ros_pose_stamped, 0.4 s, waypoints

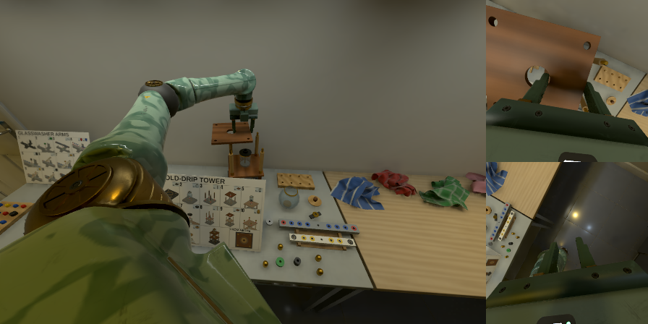R 336 -395 502, 38 0 -92, 0 -100 0, 34. L 489 567 345, 10 15 -98, 84 -55 0, 66. Base. Head 51 40. Camera 86 66 703, 48 59 -65, 78 -63 0
right_pose: {position: {x: 0.3356, y: -0.3954, z: 0.5015}, orientation: {x: 0.981, y: -0.002, z: 0.195, w: 0.000}}
right_gripper: {position: 0.0337}
left_pose: {position: {x: 0.4886, y: 0.5668, z: 0.3451}, orientation: {x: -0.877, y: -0.473, z: -0.078, w: 0.043}}
left_gripper: {position: 0.0660}
base: {forward: 0.0000, left: 0.0000, turn_left: 0.000}
head: {pan: 0.893, tilt: 0.703}

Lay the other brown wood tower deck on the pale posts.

right_pose: {position: {x: 0.3353, y: -0.3953, z: 0.5016}, orientation: {x: 0.981, y: -0.002, z: 0.195, w: 0.000}}
left_pose: {position: {x: 0.5138, y: 0.5362, z: 0.3438}, orientation: {x: -0.877, y: -0.472, z: -0.078, w: 0.045}}
left_gripper: {position: 0.0560}
base: {forward: 0.0001, left: -0.0001, turn_left: 0.000}
